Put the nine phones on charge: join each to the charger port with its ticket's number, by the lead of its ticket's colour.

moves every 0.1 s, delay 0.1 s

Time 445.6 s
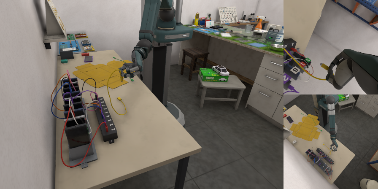C531 R472578413417520447554501416000t517540607i519553609m507545563e518499521

R444502512500508500500
R448501511500508500500
R459500510500506500500
R470500508500504500500
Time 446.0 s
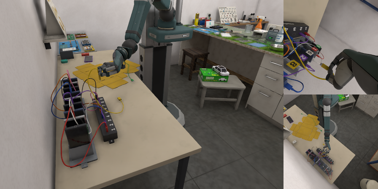C531 R449579418412520458543501410000t517540607i519553609m507545563e510503522

R483500504
R494501501500501500500
hold
hold
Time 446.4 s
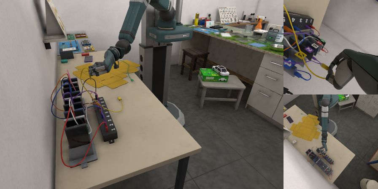C531 R443579419411520460541501409000t516540607i519553609m507545563e508504523

hold
hold
hold
hold
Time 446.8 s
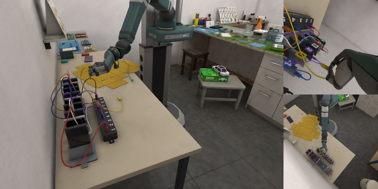C531 R443579419411520460541501409000t516540607i519553609m507545563e508504523

hold
R491505494500501500500
R480511486499502499500
R472517481499502499500
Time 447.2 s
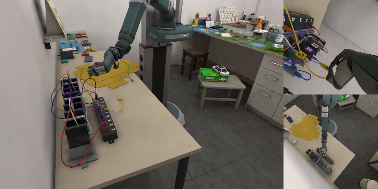C531 R442580418410520461540501408000t516540607i519553609m507545563e507506522

R469519479499502499500
R472517480499502499500
R478514483
R484511488500501500500
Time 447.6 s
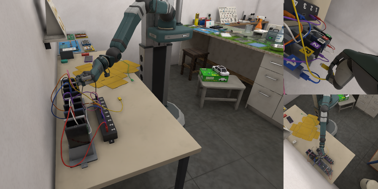C531 R429587410409521464537499407000t516540607i519553609m507545563e502523519

R490507492
R496503495t506527478i507473475
Rt505524481i506476478m500501498
Rt505521485i505478482
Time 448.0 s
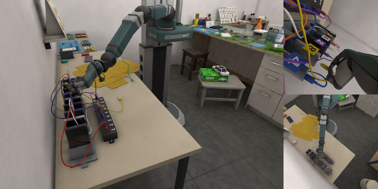C531 R424591406409522465536499407000t516540607i519553609m507545563e501534518

Rt504517488i504482486m500501498
Rt503515490i503484488
R500501500m500499501
R500503500
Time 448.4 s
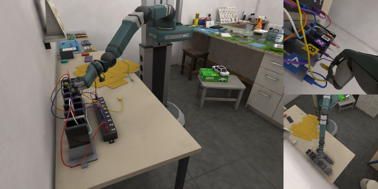C531 R424591406409521465536499407000t516540607i519553609m507546561e501534518

R500506500
R500506500
R500505500
R500504500
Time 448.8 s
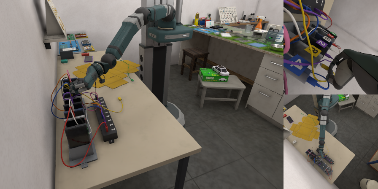C531 R424593406409521465536499407000t517539607i519553609m507545562e501536518

R500503500
R500503500
R500504500
Rt503516489i503483487m500500501
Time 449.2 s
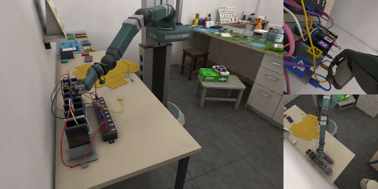C531 R424594406409521465536498407000t516539607i519553609m507545562e501538518

Rt504519487i504480484
Rt505522484i505478481
R500503500t506524482i506476479
Rt507527477i507473474
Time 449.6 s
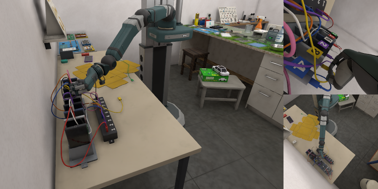C531 R424594406409521465536498407000t516540607i519553609m507545563e501538518

R500501500t507528476i507472473
R500498500
R500495499
R500493499t506527478i507473475
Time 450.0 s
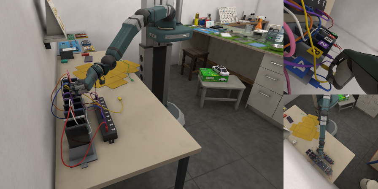C531 R424594406409522465536499407000t516540607i519553609m507545563e501538518

R500493499t506524481i506476478m500501499
R500495499t505520485i505478482m500501497
Rt504517489i504482486
R500499500t504515490i504484488m500500499
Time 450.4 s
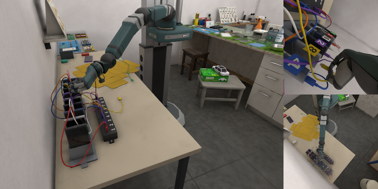C531 R424591405409521465536499407000t516540607i519553610m507546562e501536518

Rm500499501
hold
R500500501
R498502502498501499500
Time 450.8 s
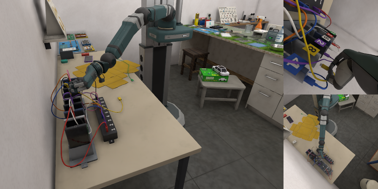C531 R424591405409521465536499407000t516540607i519553609m507545561e501536518

R497504504496501498500
R498505503496501498500
R499505502
R500503500500500500500
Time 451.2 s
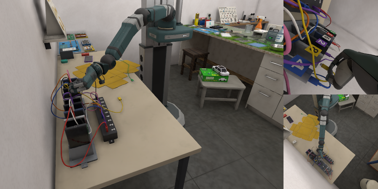C531 R423593406409522465535493406000t517539607i519553609m507545561e500538518

hold
R502500499
R503500499
R504500498
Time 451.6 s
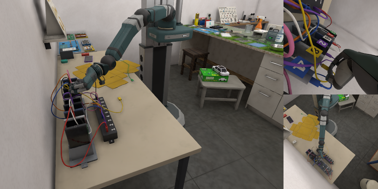C531 R423594406409522465535494406000t517539607i519553609m507545561e500538518

R504500498500499500500
R502500500500500500500
R499500501
hold
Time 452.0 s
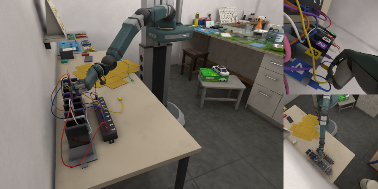C531 R424594406409522464535494407000t517539607i519553609m507545561e501537518

hold
R500500500
hold
hold
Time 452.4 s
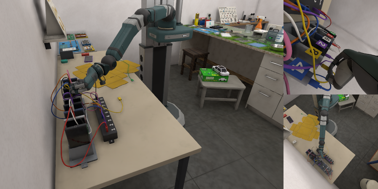C531 R424594406409522464535494407000t517539607i519553609m507545561e500538518

hold
R500500501
R500501501
R500502500
R500503500
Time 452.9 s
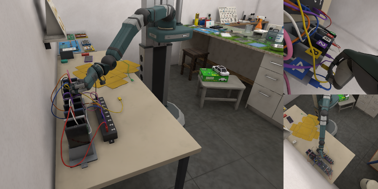C531 R424594406409522464535494407000t517539607i519553609m507545561e500538518

R500504500
Rt503518488i504481486m500500501
Rt504521485i505479483
Rt505523483i506477480
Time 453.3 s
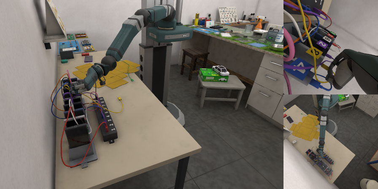C531 R424594406409522464535494407000t517539607i519553609m507545562e500538518

Rt505525480i506475477
Rt506528477i507473474
Rt506529476i507473473
hold
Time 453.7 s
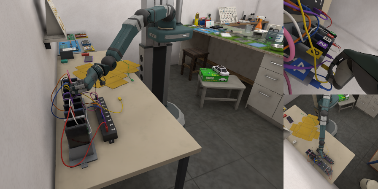C531 R424594406409522464535494407000t517539607i519553609m507545562e500538518

hold
hold
hold
hold
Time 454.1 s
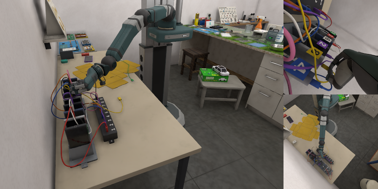C531 R424594406409522464535494407000t517540607i519553609m507545562e500538518

R500505501
R500507501
R501509501
R501511501
R500513501
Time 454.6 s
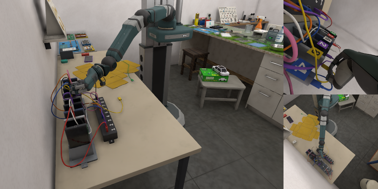C531 R424595406409521464535493407000t516540607i519553609m507545562e500539518

R500514501
hold
hold
hold
R501505501
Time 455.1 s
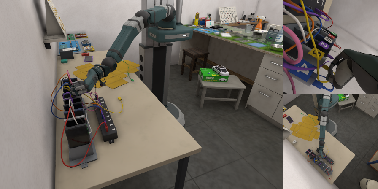C531 R424596406409521464535493407000t516540607i519553610m507545562e500540518

R500500501500500500500
R500499500t505521483i506479481m500499503
Rt502506494i501495493m500498507
Rt501493499i499507498m500499507
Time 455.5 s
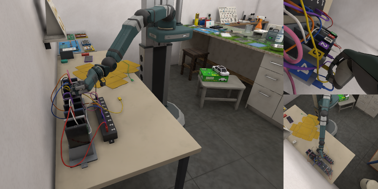C531 R424595407409521464535493407000t516540607i519553609m507545563e500539518

Rt501491500i499510499
Rt501490501i499510500m500500502
Rt500495501i499505501m500500502
Rt500499500i500501500m499500505
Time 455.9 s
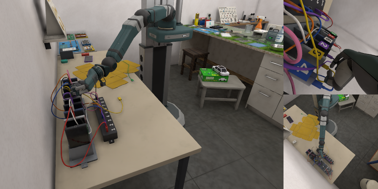C531 R424595407409521464535493407007t518531606i518563608m507543570e500539518

Rt500501500i500499500
R503500502m500500502
R507499504i500499500m500500501
R515494510501499500500
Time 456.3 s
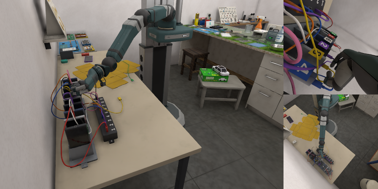C531 R424595407409521464535493407007t518531606i518563608m506543574e500538518

R524490519502498500500
R531490530509498500500
R533495537517497500500
R530501539523496500500
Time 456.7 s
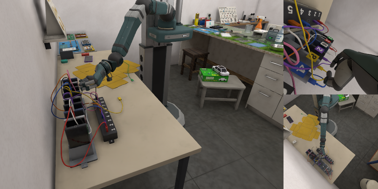C531 R436592417410524463538502408006t518532606i518563608m506543574e504513520

R526507538527494500500
R523510536529493500500
R522511536529492499500
R522511536528491498500
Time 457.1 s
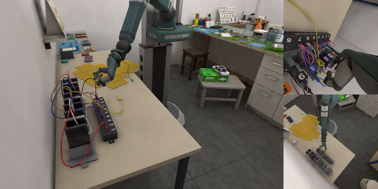C531 R446595431412535466545532417006t518532606i518563608m506543574e508500525

R522510536528490498500
R520510535528489497500
R517510534527488496500
R514511532527488495500
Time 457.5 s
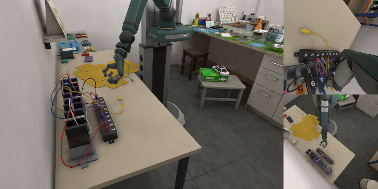C531 R456600446418549470556560443006t518532606i518563608m506543574e511491529

R511511532526487494500
R508511531526487493500
R505510529525487491500
R501511528525487490500
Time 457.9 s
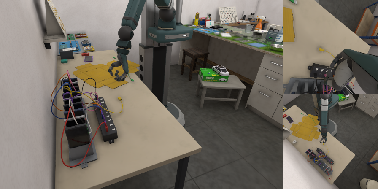C531 R462605462429567478570570486006t518532606i518563608m506543574e510490530

R498511527524487488500
R495511526523487486500
R493511525522488485500
R492512524521488483500
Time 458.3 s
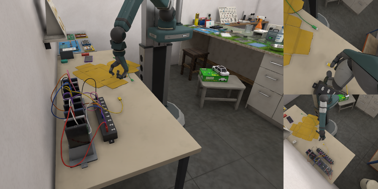C531 R461610472443581489579558519006t518532606i518563608m506543574e506496528

R492512523520489482500
R493511522517490481500
R494510520515491482500
R496508516511493485500
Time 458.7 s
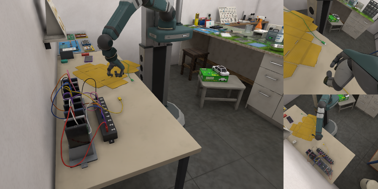C531 R458615484469595509585523548006t518532606i518563608m506543574e496517524

R497507511508496489500
R499504506504498494500
hold
hold
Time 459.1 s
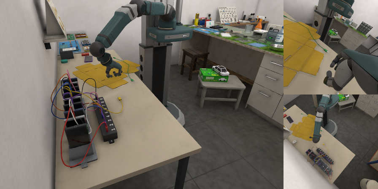C531 R457618489482597517584506554006t518532606i518563608m506543574e493526524

hold
B501500500
B508500499
B521500498
